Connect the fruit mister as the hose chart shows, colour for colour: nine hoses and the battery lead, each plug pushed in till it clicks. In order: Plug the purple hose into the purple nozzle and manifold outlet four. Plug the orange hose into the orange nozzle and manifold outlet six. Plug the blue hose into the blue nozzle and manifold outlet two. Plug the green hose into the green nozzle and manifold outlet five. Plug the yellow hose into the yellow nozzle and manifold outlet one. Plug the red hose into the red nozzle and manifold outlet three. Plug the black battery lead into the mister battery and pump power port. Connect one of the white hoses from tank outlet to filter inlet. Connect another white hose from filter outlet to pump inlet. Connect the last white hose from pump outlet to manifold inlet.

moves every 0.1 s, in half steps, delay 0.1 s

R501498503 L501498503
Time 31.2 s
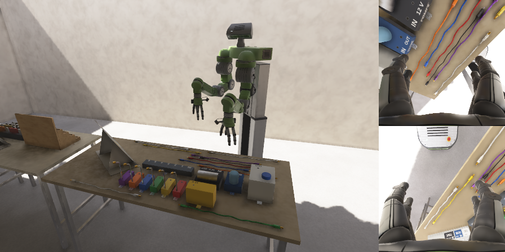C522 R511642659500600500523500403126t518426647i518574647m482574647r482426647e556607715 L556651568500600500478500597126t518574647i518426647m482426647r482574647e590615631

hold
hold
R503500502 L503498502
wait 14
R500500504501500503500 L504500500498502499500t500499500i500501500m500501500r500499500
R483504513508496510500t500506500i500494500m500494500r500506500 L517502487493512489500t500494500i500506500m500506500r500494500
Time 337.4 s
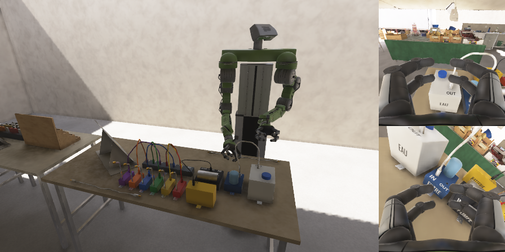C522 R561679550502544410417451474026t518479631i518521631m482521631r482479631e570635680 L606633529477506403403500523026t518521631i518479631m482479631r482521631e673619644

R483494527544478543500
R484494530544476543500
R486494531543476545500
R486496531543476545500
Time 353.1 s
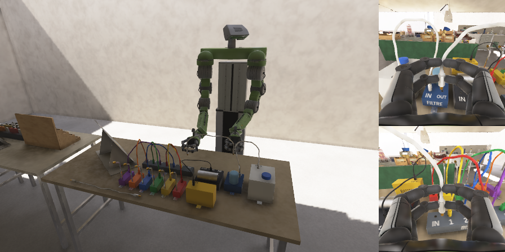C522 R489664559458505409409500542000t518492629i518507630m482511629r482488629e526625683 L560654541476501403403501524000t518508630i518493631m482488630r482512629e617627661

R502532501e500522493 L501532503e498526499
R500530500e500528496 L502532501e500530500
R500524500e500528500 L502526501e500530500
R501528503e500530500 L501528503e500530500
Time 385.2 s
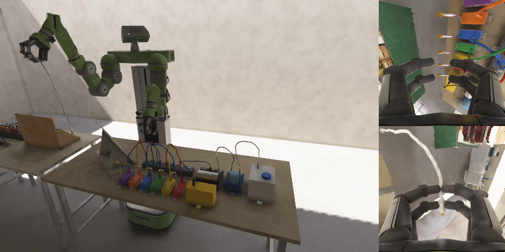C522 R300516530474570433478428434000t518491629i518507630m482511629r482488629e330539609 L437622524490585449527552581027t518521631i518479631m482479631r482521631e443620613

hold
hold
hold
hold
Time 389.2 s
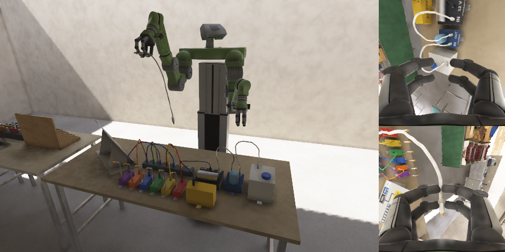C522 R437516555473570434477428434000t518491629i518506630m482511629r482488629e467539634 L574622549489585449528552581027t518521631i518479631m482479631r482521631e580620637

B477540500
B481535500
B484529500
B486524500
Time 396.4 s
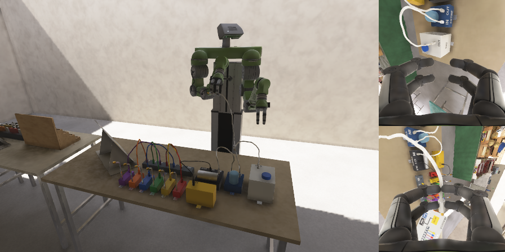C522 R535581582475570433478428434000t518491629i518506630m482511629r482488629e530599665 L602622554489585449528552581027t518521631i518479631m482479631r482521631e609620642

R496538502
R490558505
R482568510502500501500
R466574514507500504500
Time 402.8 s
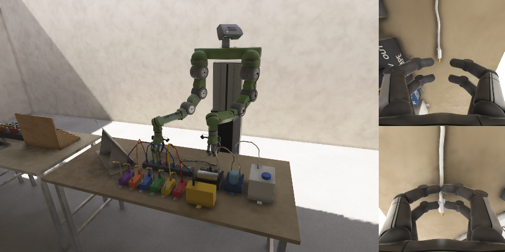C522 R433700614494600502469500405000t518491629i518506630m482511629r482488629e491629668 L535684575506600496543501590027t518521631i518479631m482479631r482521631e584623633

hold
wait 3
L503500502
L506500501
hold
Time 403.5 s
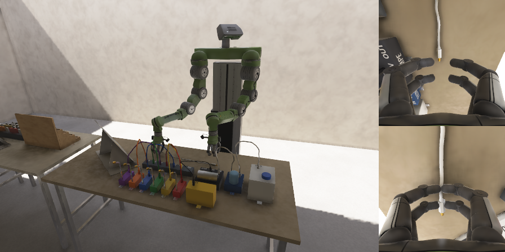C522 R433700614494600502469500405000t518491629i518506630m482511629r482488629e491629668 L535684575506600497543500590027t518521631i518479631m482479631r482521631e584623633

hold
hold
L495516501
L485536502502498501500
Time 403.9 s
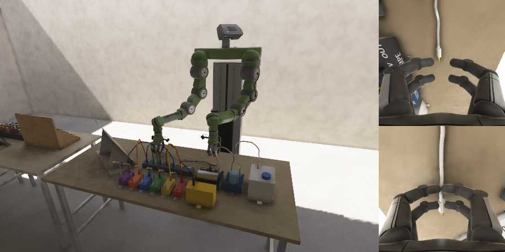C522 R433700614494600502469500405000t518491630i518506630m482511629r482488629e491629668 L536684575506600497543501590027t518521631i518479631m482479631r482521631e584624633

L479556504502496501500
L475564503
L479564504499498502500
L485556502t500495500i500503500m500503500r500497500
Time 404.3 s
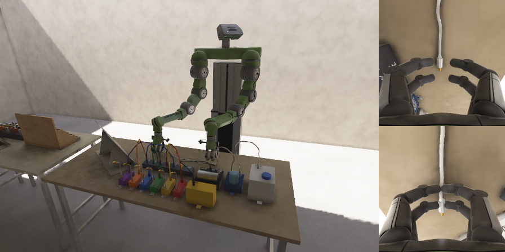C522 R433700614494600502469500405000t518491630i518506630m482511629r482488629e491629668 L531696575506600498542499591027t518521631i518479631m482479631r482521631e580625631

L493544503t500493500i500505500m500506500r500495500
L499530502i500505500r500495500
L501516503i500505500m500506500r500495500
L502504501t500498500i500505500m500506500r500495500
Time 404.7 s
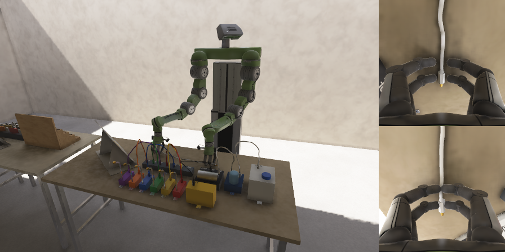C522 R433700614494600502469500405000t518491630i518506630m482511629r482488629e491629668 L529705575506600498541500591016t518515631i518483631m482484631r482517631e579626630

Lt500498500i500505500m500506500r500495500
Lt500497500i500505500m500501500r500499500
Lt500496499i500505500m500500499
Lt500496500i500505500r500500499
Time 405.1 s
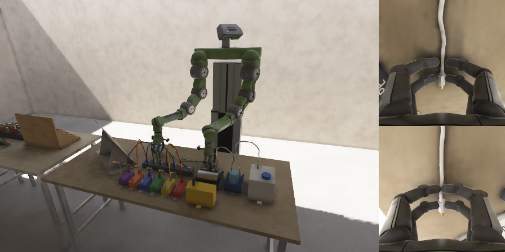C522 R433700614494600502469500405000t518491630i518506630m482511629r482488629e491629668 L529705575506600497541500591008t518513631i518488631m482487632r482514632e579626630

Lt500496500i500505500
Lt500496499i500506499
Lt500495499i500506499
Lt500496497i500507496m500506497r500494497
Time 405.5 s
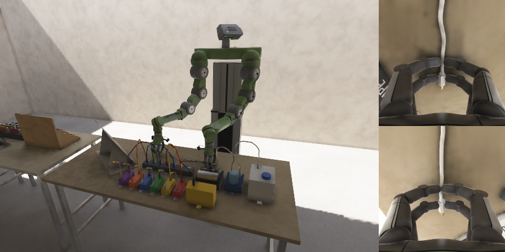C522 R433700614494600502469500405000t518491629i518506630m482511629r482488629e491629668 L529705575505600497541500591002t518510632i518492632m482486631r482515631e579626630

Lt500489492i500517488m500518490r500482490
Lt500482486i500526478m500526481r500474482
Lt501481484i500528475m500528478r500473479
Lt501481485i500528477r500473480
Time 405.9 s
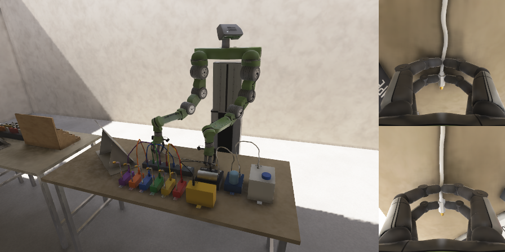C522 R433700614494600502469500405000t518491629i518506630m482511629r482488629e491629668 L529705575505600497541500591000t518509631i518493630m482488630r482512630e579626630

Lm500528479
hold
R503494502 L502494501
R507478500 L499478502
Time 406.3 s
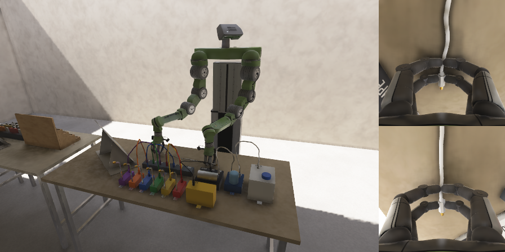C522 R433699614494600502469500405000t518491630i518506630m482511629r482488629e491629668 L529705575506600497541500591000t519508630i518494630m482488630r482512630e579626630

R513460494 L498458499500498500500
R523444481493504500500 L506444490493488503500
R530438469484510500500 L519442481486476508500
R537444459469520497500 L527454474477464514500
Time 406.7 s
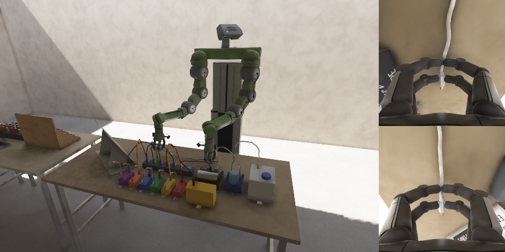C522 R437689610494600496466494406000t518491630i518506630m482511629r482488629e494627670 L530695573503600493533506594000t519508630i518494630m482488630r482512630e582625632

R539456451455528496500 L531468472469456521500
R537468450449532495500 L534480471464452525500
R536472449448534494500 L534484471462454528500
R535476451445534494500 L534488471461458533500
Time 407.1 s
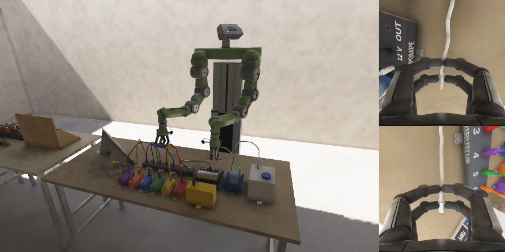C522 R444682599492593465446467423000t518492629i518506630m482511629r482488629e501630678 L536690566493595469499531595000t519508630i518494630m482488630r482512630e593630642

R535478451445534494500 L533490473461460537500
R535480454445532494500 L533492473461464542500t500482487
R537482455443530493500 L533492473460468543500
R539484456442530491500 L534492471460472546500
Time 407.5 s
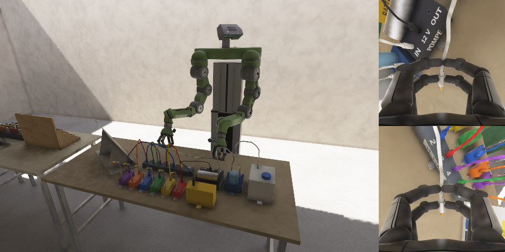C522 R451677588485574435429446455000t518492629i518506630m482511629r482488629e511634688 L542687559480579441463550579000t519508630i518494630m482488630r482512630e604636654

R540484457443528489500 L534492471461474549500
R545486457443526486500 L535492470461478553500
R549488457441524485500 L535492470462482554500
R552488457441524481500 L537492466463488557500
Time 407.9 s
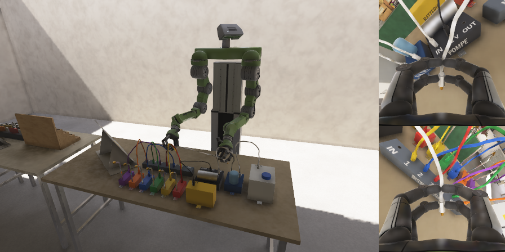C522 R460673578476546414418443492000t518492629i518507630m482511629r482488629e518638696 L548684552468551420434548557000t519508629i518494630m482488630r482512630e612639664

R554490461445522478500 L536490464467492557500
R550494472456516480500 L532494470476498546500
R542498481465510484500 L528492473485500536500e488488488
R538498483473508486500 L530490474490500531500e485476479
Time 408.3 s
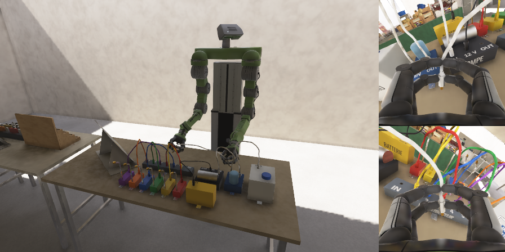C522 R470671571470521407411458519000t518492629i518507630m482511629r482488629e518640699 L554682545458524412418532548000t519507629i518494631m482489630r482512630e612641665

R536496482474508484500 L530488474491502530500i500527476e485478475
R557498479471510475500 L534488467495504535500
R583500475466512463500 L541484459501508540500
R598502466468512460500 L538482460504510535500
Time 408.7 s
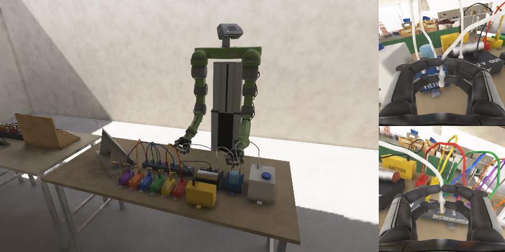C522 R481670567465508407408480532000t518492629i518507630m482511629r482488629e517642698 L561679538451509413414512550000t519508629i518493631m482488630r482512630e609637658

R596506458475512461500 L531488472506510525500
R560508443485508475500 L517492484503506514500
R516512432495504490500
R487516433
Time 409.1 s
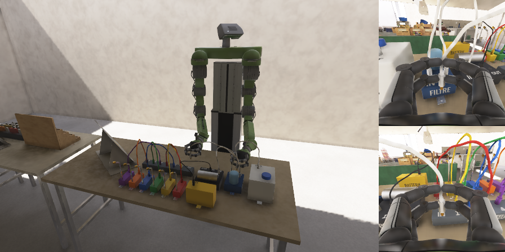C522 R494672555460503408408501540000t518492629i518507630m482511629r482488629e516642685 L565677534446505416416500554000t519508629i518493631m482488630r482512630e608635653

R478524447
R483528466
R486526480 L501498503
R494516491
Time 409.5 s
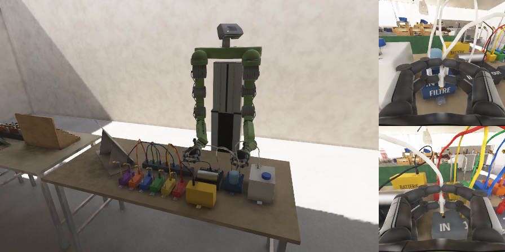C522 R490678546460503408408501540000t518492629i518507630m482511629r482488629e516641673 L565677534446506416416500554000t519508629i518493631m482488630r482512630e608635653

R498506496
hold
hold
R501498503
hold
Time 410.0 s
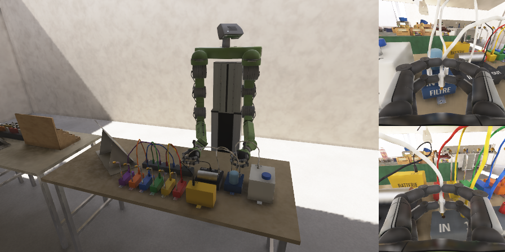C522 R490679546461504408408501539000t518492629i518506630m482511629r482488629e516641672 L565677534446505416416500554000t519508629i518493631m482488630r482512630e608635653

hold
L499496502
hold
L499498502
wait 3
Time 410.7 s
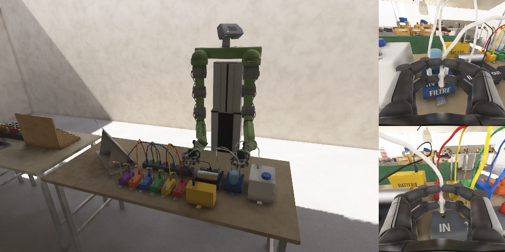C522 R490679546461504408408501539000t518492629i518506630m482511629r482488629e516641672 L564677534446505416416500554000t519508629i518493631m482488630r482512630e608635653

R497496501496500500500
R494496499493500500500
R494496499
L499498502
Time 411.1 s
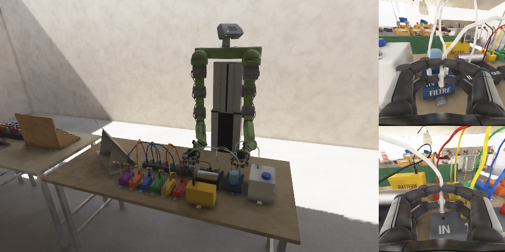C522 R490678545461501408408502539000t518492629i518506630m482511629r482488629e516641671 L564677534446505416416500554000t519508629i518493631m482488630r482512630e608635653

hold
hold
R501500503
R500512500502500501500
R500522500
